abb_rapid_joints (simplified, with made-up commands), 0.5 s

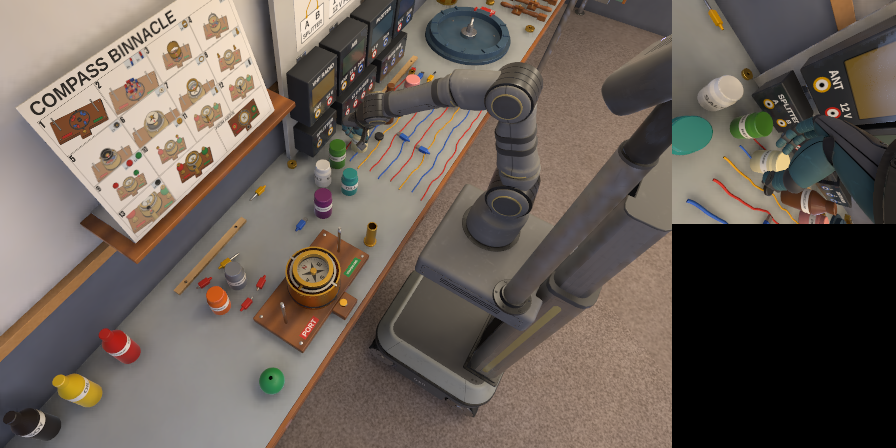R joints -7 12 -2 116 -44 32 39, 488 -28 143, -15 -31 -94, 98 -14 -12, 35, tips 13 16 105, 20 63 105, 6 63 105. Torso joints 528. Base. Camera 66 742 1069, 29 -45 -85, -83 -56 1
MoveAbsJ [-7.0,11.7,-2.0,116.0,-43.5,32.0,39.3], v10, fine, tool0;
g_MoveTo 34.5;
Set_thumb [12.8,15.7,104.6];
Set_index [20.1,62.9,105.2];
Set_middle [5.7,62.7,105.1];
Set_torso [528.1];
Set_base [0.0,0.0,0.0];

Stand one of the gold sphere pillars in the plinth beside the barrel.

MoveAbsJ [0.8,23.1,-12.0,110.3,-53.8,15.6,37.5], v300, fine, tool0;
g_MoveTo 35.1;
Set_thumb [13.0,16.0,104.6];
Set_index [20.2,62.8,105.3];
Set_middle [5.6,62.9,105.2];
